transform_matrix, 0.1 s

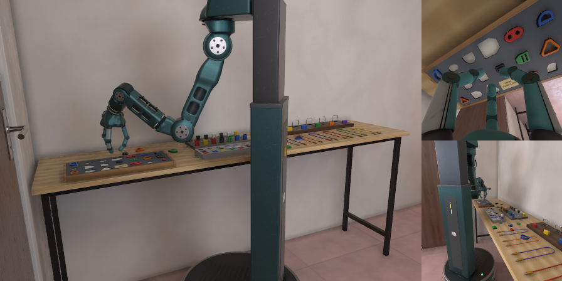R 503 100 81, 6 2 -100, -95 31 -5, 33, tips 0 -25 152, 21 12 153, -21 12 153. Base. Camera -294 1246 426, 30 -92 -24, -95 -31 -3
matrix: -0.307 -0.950 0.060 0.503 -0.951 0.308 0.021 0.100 -0.039 -0.050 -0.998 0.081; gripper: 0.033; thumb: 0.000 -0.025 0.152; index: 0.021 0.012 0.153; middle: -0.021 0.012 0.153
base: 0.000 0.000 0.000

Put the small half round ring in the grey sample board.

matrix: -0.502 -0.862 0.071 0.471 -0.864 0.504 0.008 0.037 -0.043 -0.058 -0.997 0.082; index: 0.022 0.012 0.153
